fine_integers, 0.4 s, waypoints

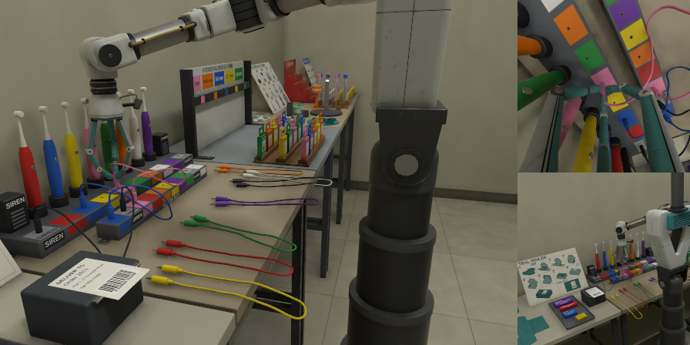R 671 -169 76, 0 0 -100, -49 87 0, 8, tips 0 -12 199, 8 5 198, -9 5 198. Base. Camera 45 644 391, 28 -91 -31, -96 -29 -1
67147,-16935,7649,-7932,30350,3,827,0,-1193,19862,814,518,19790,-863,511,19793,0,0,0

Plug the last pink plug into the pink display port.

66993,-17816,7449,-7961,30356,-75,0,0,-739,19727,290,204,19574,-247,71,19596,-9,-56,0
